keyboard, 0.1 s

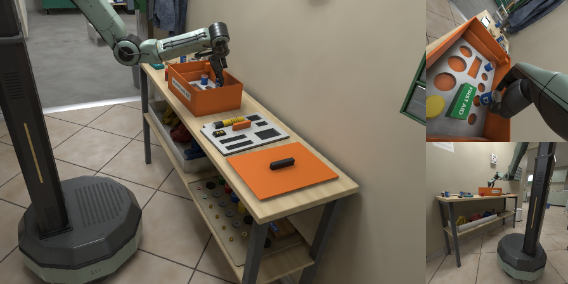R 66 561 1357, 30 95 7, -23 0 97, 14, tips 20 33 148, 21 79 150, 8 54 76, -13 51 67. Base. Camera 1471, 3 55 83, 100 -6 0

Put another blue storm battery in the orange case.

> f7 x14
